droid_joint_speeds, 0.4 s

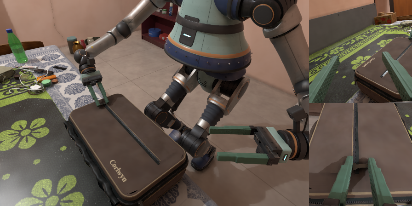R joints 31 36 -40 73 -79 65 -82, 479 -127 144, 8 82 -57, 100 -9 1, 27. L joints -22 37 31 99 -55 63 -92, 409 361 298, 72 -69 -7, -69 -71 -16, 80. Torso joints 180. Camera 710 474 633, -51 -59 -62, -77 64 3

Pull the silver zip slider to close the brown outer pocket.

[0.14, 0.01, -0.34, 0.05, 0.11, -0.25, 0.09, 1.00, 0.00, 0.00, 0.00, 0.00, 0.00, 0.00, 0.00, 0.00, 0.001]
